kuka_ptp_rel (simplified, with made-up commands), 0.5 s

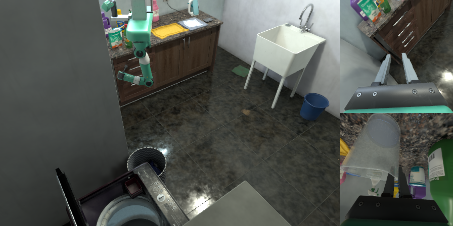R joints 89 28 98 -156 86 148, 108 -723 123, 41 -59 -69, 78 62 -7, 9. L joints 5 -16 130 -118 100 -93, 202 5 78, 11 -86 -49, -92 9 -37, 32. Torso joints 295. Base. Camera -236 1907 1406, 0 -72 -70, -100 0 0

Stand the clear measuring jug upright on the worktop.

R: PTP_REL {A1 0.14, A2 0.02, A3 -0.33, A4 0.26, A5 -0.16, A6 -0.03}
R: GRIP(29.5)
